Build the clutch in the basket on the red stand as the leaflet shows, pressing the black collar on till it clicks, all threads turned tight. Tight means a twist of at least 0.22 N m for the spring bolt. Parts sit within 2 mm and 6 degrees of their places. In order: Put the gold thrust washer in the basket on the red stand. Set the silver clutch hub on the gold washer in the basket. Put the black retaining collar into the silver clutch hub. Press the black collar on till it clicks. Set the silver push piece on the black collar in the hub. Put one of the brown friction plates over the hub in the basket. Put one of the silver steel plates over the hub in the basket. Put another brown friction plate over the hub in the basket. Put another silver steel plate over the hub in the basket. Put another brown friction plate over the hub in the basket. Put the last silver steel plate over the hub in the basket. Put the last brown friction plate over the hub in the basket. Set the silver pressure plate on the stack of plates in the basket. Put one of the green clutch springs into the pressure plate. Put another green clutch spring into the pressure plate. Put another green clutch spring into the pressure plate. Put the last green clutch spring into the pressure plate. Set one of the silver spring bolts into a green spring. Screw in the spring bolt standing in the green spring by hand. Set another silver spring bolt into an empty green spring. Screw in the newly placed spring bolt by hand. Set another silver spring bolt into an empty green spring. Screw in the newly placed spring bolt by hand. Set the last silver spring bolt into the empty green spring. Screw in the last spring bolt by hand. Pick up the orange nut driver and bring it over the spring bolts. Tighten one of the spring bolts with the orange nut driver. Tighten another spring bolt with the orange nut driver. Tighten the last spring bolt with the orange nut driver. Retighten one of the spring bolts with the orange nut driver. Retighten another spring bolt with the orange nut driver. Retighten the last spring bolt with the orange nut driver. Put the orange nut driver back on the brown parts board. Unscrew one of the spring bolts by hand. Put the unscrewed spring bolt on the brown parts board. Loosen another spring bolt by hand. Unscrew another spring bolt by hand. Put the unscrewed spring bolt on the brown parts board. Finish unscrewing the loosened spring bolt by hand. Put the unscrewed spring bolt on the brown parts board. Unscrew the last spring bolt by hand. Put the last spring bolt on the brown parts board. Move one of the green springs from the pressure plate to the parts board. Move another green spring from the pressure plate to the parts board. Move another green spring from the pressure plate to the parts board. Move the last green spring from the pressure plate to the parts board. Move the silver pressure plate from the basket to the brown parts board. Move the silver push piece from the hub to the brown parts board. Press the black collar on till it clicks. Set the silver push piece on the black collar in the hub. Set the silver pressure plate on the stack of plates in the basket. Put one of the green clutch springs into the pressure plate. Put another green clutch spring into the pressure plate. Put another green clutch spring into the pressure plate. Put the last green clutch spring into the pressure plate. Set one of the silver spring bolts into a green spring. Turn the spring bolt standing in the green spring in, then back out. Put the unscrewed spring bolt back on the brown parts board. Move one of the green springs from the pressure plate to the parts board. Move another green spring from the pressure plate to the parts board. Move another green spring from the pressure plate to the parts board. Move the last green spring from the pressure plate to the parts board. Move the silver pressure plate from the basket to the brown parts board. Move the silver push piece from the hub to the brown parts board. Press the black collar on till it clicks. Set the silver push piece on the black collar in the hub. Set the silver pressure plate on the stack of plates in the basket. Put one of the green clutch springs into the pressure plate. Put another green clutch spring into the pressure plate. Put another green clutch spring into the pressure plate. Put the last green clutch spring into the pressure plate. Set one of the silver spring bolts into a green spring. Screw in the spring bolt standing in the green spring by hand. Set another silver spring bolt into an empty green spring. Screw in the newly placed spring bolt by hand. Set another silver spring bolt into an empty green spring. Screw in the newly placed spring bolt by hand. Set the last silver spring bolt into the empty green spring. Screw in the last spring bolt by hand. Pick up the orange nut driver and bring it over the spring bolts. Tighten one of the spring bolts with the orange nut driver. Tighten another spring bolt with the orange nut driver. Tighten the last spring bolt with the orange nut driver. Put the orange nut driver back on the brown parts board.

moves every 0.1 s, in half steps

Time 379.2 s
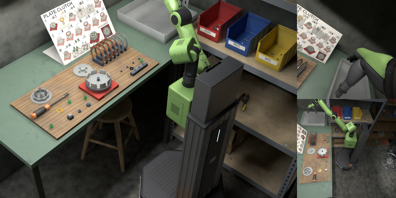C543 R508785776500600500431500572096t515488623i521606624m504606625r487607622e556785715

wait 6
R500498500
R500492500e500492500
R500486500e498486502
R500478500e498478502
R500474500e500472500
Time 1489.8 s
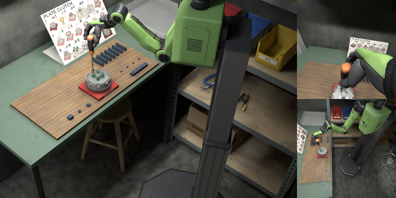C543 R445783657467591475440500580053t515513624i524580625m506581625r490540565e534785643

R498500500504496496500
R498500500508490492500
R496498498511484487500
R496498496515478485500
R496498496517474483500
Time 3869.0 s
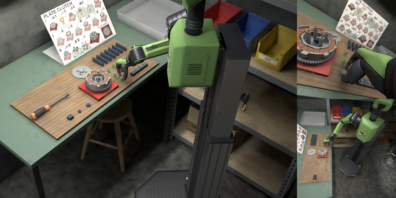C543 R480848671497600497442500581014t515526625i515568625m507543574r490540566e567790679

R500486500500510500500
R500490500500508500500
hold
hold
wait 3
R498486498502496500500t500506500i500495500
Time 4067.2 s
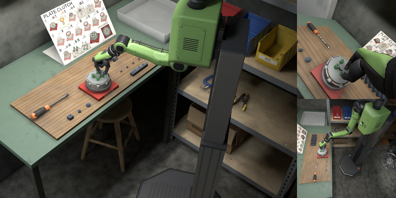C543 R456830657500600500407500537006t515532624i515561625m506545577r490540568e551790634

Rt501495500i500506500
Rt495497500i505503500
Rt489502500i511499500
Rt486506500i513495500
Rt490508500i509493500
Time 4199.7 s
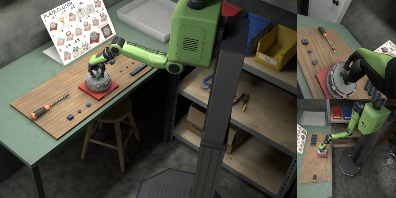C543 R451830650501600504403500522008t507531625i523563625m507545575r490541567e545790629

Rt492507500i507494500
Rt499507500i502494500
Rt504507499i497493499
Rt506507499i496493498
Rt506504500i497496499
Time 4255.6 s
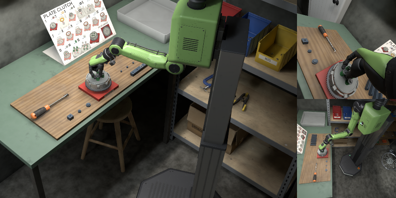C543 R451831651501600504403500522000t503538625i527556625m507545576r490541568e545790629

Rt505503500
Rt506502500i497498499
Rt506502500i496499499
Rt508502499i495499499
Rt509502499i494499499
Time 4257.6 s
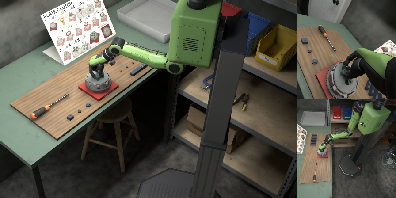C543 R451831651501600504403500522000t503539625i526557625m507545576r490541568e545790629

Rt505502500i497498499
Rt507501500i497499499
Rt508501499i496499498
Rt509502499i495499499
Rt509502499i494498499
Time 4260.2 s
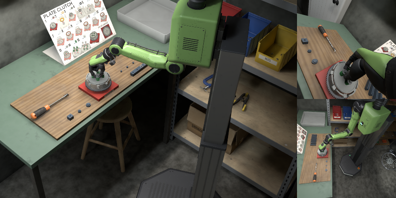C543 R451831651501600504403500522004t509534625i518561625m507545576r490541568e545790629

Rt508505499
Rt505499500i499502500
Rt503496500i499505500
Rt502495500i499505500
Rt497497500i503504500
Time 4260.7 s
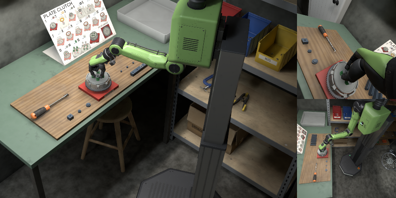C543 R451831651501600504403500522010t515530625i515565625m507545576r490541568e545790629

Rt491501500i509500500
Rt486505500i512496500
Rt487507500i511493500
Rt494507499i505493499
Rt501508499i499493499
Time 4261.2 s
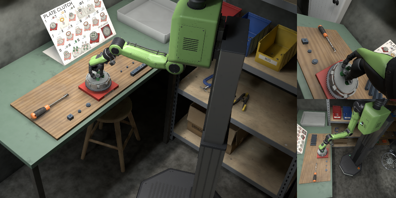C543 R451831650501600504403500522004t501534625i529561625m507545576r490541568e545790629

Rt505508499i496493499
Rt506505500i496495499
Rt505503500
Rt505502500i497498499
Rt506502499i496499499
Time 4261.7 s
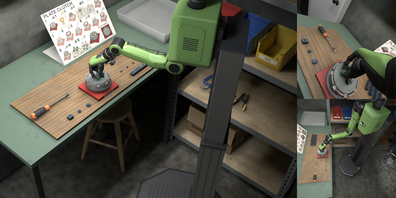C543 R451831651501600504403500522000t503538625i525557625m507545576r490541568e545790629

Rt508501499i495499499
Rt509502499i495499499
Rt510502499i495498499
Rt510504499i496498499
Ri497497499
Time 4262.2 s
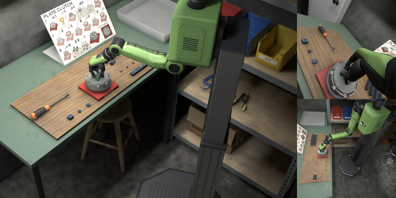C543 R451831651501600504403500522004t510533625i517561625m507545576r490541568e545790629

Rt505500500i498502500
Rt504497500i499504500
Rt503495500i499506500
Rt500497500i501504500
Rt492499500i506501500
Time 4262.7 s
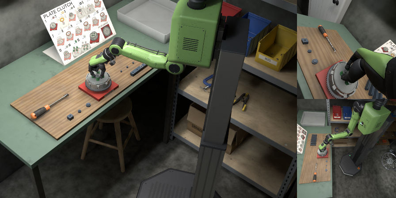C543 R451831650501600504403500522012t515529625i515567625m507545576r490541568e545790629

Rt487503500i511497500
Rt486507500i512494500
Rt492508500i508493500
Rt499508499i502493499
Rt504508499i497493499
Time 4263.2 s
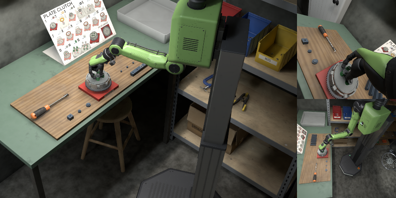C543 R451831650501600504403500522001t501536625i529559625m507545576r490541568e545790629

Rt505507499i495494499
Rt506503500i497497499
Ri497498499
Rt506501500i497499499
Rt507501499i496499499
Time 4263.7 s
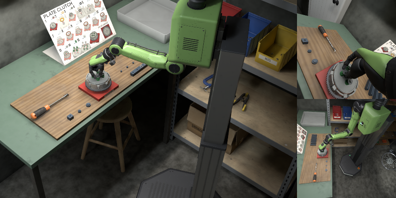C543 R451831651501600504403500522000t504537625i524558625m507545576r490541568e545790629

Rt508501499i495499499
Rt510502499i495498499
Rt510503499i495498499
Rt509504499i496497499
Rt507505499
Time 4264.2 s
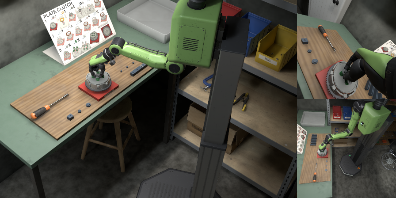C543 R451831651501600504403500522005t512533625i516561625m507545576r490541568e545790629

Rt504498500i499503500
Rt503496500i499506500
Rt501496500
Rt496498500i504503500
Rt489501500i510499500
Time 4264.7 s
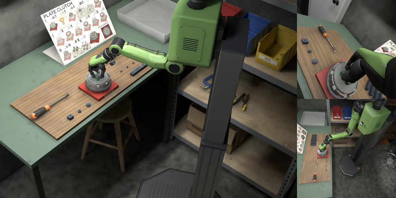C543 R451831650501600504403500522012t514529625i516567625m507545576r490541568e545790629

R500500500t486505500i513495500
Rt490508500i510493500
Rt496508500i504493500
Rt502508499i498493499
Rt504508499i495493499
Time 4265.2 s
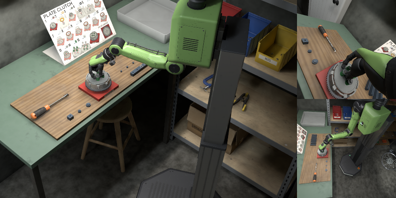C543 R451831650501600504403500522000t502537625i528558625m507545577r490541568e545790629

Rt505504500i496496499
Rt505502500
Rt506502500i498498499
Rt507502499i497499499
Rt508501499i495499499
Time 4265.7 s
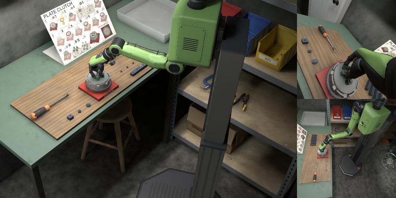C543 R451831651501600504403500522000t504537625i524558625m507545576r490541568e545790629

Rt509502499i494499499
Rt509502499i494498499
Rt509504499i495497499
Rt508505499
Rt506499500i499502500
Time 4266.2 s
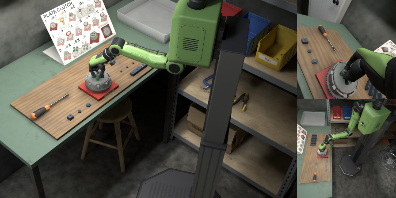C543 R451831651501600504403500522005t512533625i515561625m507545576r490541568e545790629

Rt504496500i500505500
Rt502496500i499506500
Rt498497500i502504500
Rt491500500i507500500
Rt487504500i512496500
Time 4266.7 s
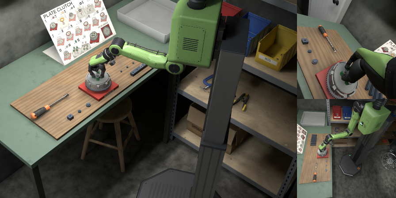C543 R451831650501600504403500522012t512529625i518567625m507545576r490541568e545790629

Rt487507500i512493500
Rt493507499i506493499
Rt500507499i500493499
Rt504508499i496493499
Rt505506500i496494499
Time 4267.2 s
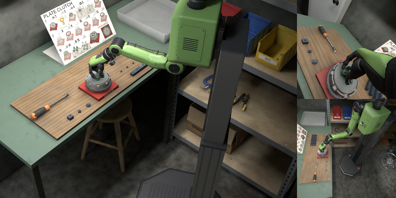C543 R451831650501600504403500522000t502538624i527557625m507545576r490541568e545790629

Rt505503500i497497499
Rt505502500i497498499
Rt507502500i497499499
Rt508502499i496499499
R500502500t509502499i495499499
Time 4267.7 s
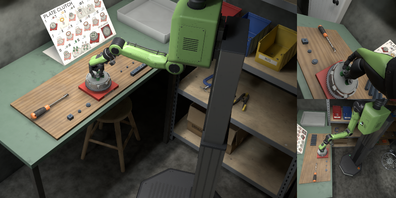C543 R451831651501600504403500522000t505536625i523559625m507545576r490541568e545790629

Rt509502499i494499499
Rt509503499i495498499
Rt509504499
hold
Rt504498500i499503500
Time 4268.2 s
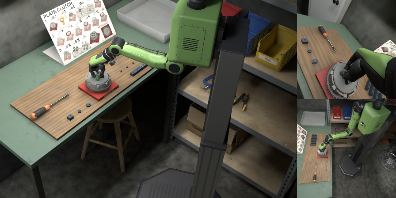C543 R451831651501600504403500522005t513533625i516561625m507545576r490541568e545790629

Rt503495500i499506500
Rt500496500
Rt494498500i505503500
Rt488502500i510498500
Rt486506500i513494500
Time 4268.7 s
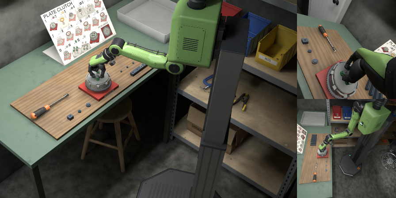C543 R451831650501600504403500522012t509529625i521567625m507545576r490541568e545790629

Rt491508500i509493500
Rt498508499i503493499
Rt502508499i497493499
Rt505507499i496493499
Rt505503500i496496500
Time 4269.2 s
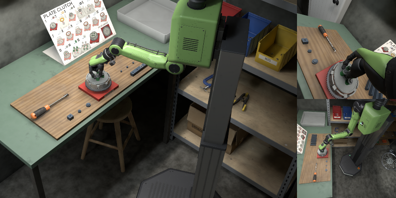C543 R451831651501600504403500522000t503538625i527557625m507545576r490541568e545790629

Rt505502500i497498499
Rt506502500i497498499
Rt507502499i496499498
Rt508502499i495499499
Rt509502499i494499499
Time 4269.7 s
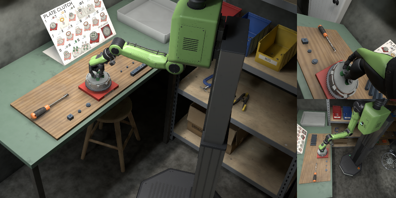C543 R451831651501600504403500522001t506536625i522560625m507545576r490541568e545790629

Rt510503499i495498499
Rt509504499i496497499
Rt508505499
Rt505499500i499502500
Rt503496500i499505500
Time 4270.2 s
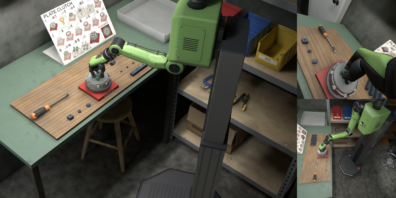C543 R451831651501600504403500522006t514533625i515562625m507545576r490541568e545790629

Rt501495500i499505500
Rt497497500i503503500
Rt491501500i509500500
Rt487505500i513496500
Rt487507500i511494500
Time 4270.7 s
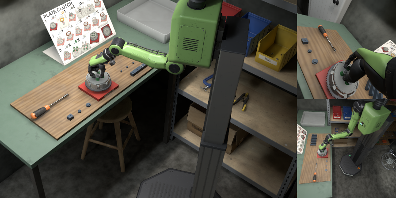C543 R451831650501600504403500522010t507530625i524565625m507545576r490541568e545790629

Rt494507499i505493499
Rt501508499i499493499
Rt505508499i496493499
Rt506504500i496495499
hold
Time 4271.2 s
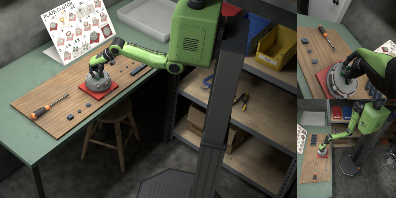C543 R451831651501600504403500522000t503538625i526557625m507545576r490541568e545790629

Rt505502500i497498499
Rt506502499i496499499
Rt508502499i495499499
Rt509502499i495499499
Rt510502499i495498499
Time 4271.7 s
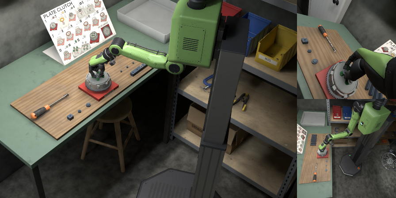C543 R451831651501600504403500522003t507535625i520560625m507545576r490541568e545790629

Rt509503499i495497499
Rt509504499i497497499
Rt505500500i498502500
Rt504497500i499504500
Rt502496500i499505500
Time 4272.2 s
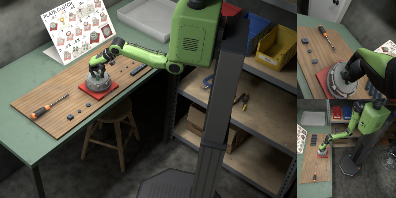C543 R451831651501600504403500522008t515531625i515564625m507545576r490541568e545790629

Rt499497500i501504500
Rt493499500i507501500
Rt487503500i511497500
Rt486507500i512494500
Rt492508500i508493500
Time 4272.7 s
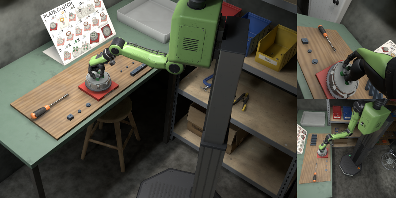C543 R451831650501600504403500522006t502532625i528562625m507545576r490541568e545790629

Rt499508499i501494499
Rt504508499i497493499
Rt505507499i495494499
Rt505503500i497497499
Rt505502500i497498499
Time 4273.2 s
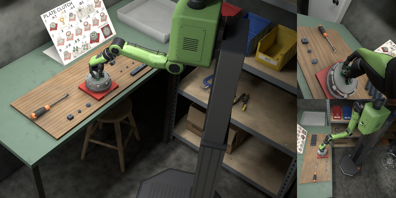C543 R451831651501600504403500522000t503539625i525557625m507545576r490541568e545790629

Rt506501500i497498499
Rt507501499i496499499
Rt509501499i495499499
Rt510502499i495499499
Rt510503499i495498499
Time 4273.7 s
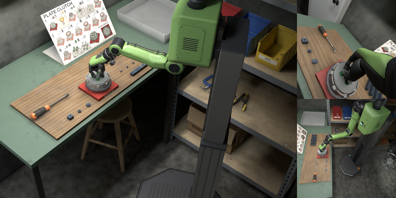C543 R451831651501600504403500522003t509534624i519561625m507545576r490541568e545790629

Rt509504499
Ri498496499
Rt504498500i498502500
Rt503495500i499505500
Ri499505500
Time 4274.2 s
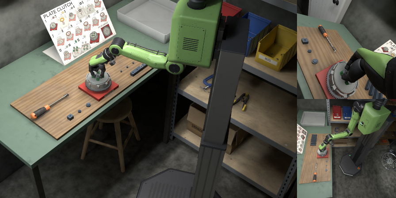C543 R451831651501600504403500522010t515530625i515565625m507545576r490541568e545790629

Rt496498500i504503500
Rt489502500i510499500
Rt486506500i513495500
Rt489508500i510493500
Rt496507500i504493500
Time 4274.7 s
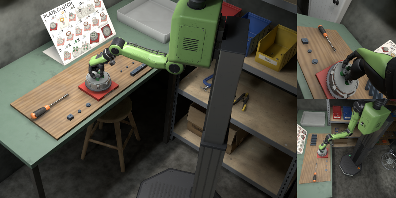C543 R451831650501600504403500522004t502534625i529561625m507545576r490541568e545790629

Rt502507499i498493499
Rt504507499i495493498
Rt505504500i496496499
Rt505503500i497498499
Rt506502500i497498499
Rt507502499i497499499
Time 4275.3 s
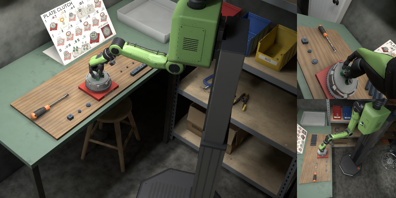C543 R451831651501600504403500522000t504538625i525558625m507545576r490541568e545790629

Rt508501499i496499499
Rt509502499i495498499
Rt509503499i494498499
Rt509504499i495497499
hold
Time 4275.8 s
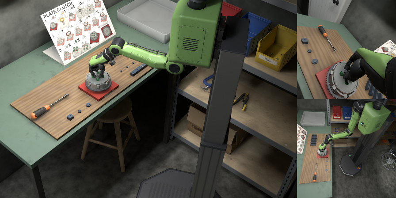C543 R451831651501600504403500522004t511534625i517561625m507545576r490541568e545790629

Rt505499500i498502500
Rt504496500i499505500
Rt502495500i499505500
Rt498497500i502504500
Rt491500500i507500500
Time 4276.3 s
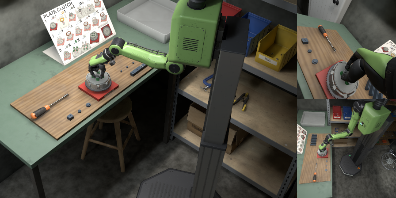C543 R451831650501600504403500522012t515529625i515566625m507545576r490541568e545790629

Rt487504500i512496500
Rt487507500i512494500
Rt494508500i507493500
Rt500508499i500493499
Rt504508499i496493499
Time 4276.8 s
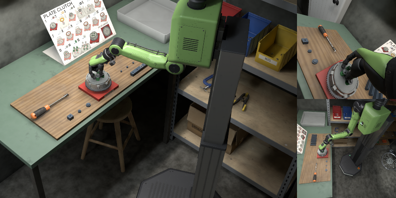C543 R451831650501600504403500522000t502536625i529559625m507545576r490541568e545790629

Rt505506499i496494498
Rt505503500i497497499
Rt505502500i497498499
Rt506501500i496499499
Rt508501499i496499499
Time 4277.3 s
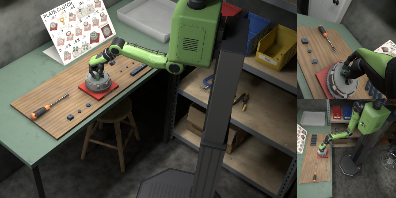C543 R451831651501600504403500522000t504537625i523559625m507545576r490541568e545790629

Rt509501499i496499499
Rt509502499i495498499
Rt509503499i495497499
Rt508504499i496497499
Rt507505499
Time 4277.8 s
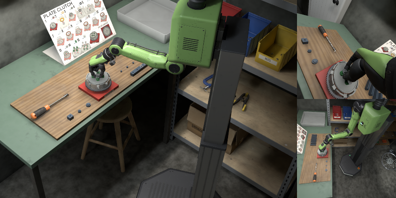C543 R451831651501600504403500522005t512533625i516561625m507545576r490541568e545790629

Rt504498500i499503500
Rt503495500i499506500
Rt500496500i501505500
Rt494498500i505502500
Rt489502500i511498500
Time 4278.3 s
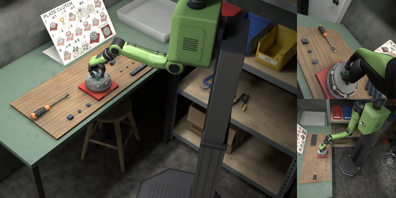C543 R451831650501600504403500522012t511529625i519566625m507545576r490541568e545790629

Rt487506500i512494500
Rt491508500i508493500
Rt497508500i502493500
Rt502508499i497493499
Rt505507499i496494498
